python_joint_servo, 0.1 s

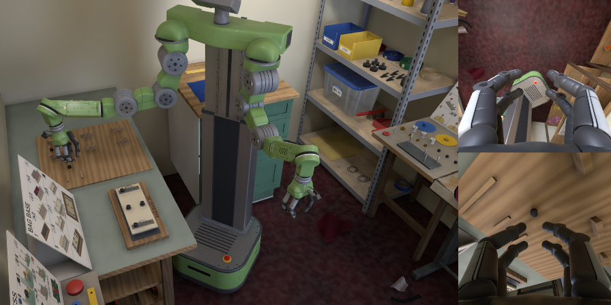R joints 49 15 55 28 132 139 -118, 413 -546 891, -6 18 -98, -95 -30 0, 25, tips 18 -21 146, 18 21 147, -18 20 146, -18 -20 146. L joints 48 -27 80 64 111 159 -150, 326 470 945, 0 0 -100, 85 -52 0, 40, tips 18 28 147, 18 -28 146, -18 -28 146, -18 28 146. Torso joints 727. Base. Camera 1453 651 2031, -74 -31 -60, -41 91 4
right.servo_j([0.847, 0.270, 0.964, 0.485, 2.298, 2.418, -2.060])
right.gripper.move(0.025)
right.move_thumb(0.018, -0.021, 0.146)
right.move_index(0.018, 0.021, 0.147)
right.move_middle(-0.018, 0.020, 0.146)
right.move_ring(-0.018, -0.020, 0.146)
left.servo_j([0.846, -0.479, 1.395, 1.125, 1.930, 2.777, -2.612])
left.gripper.move(0.040)
left.move_thumb(0.018, 0.028, 0.147)
left.move_index(0.018, -0.028, 0.146)
left.move_middle(-0.018, -0.028, 0.146)
left.move_ring(-0.018, 0.028, 0.146)
torso.move(0.727)
base.move(0.000, 0.000, 0.000)

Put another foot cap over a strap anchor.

right.servo_j([0.849, 0.274, 0.933, 0.504, 2.318, 2.384, -2.039])
right.move_thumb(0.018, -0.020, 0.146)
right.move_index(0.018, 0.020, 0.146)
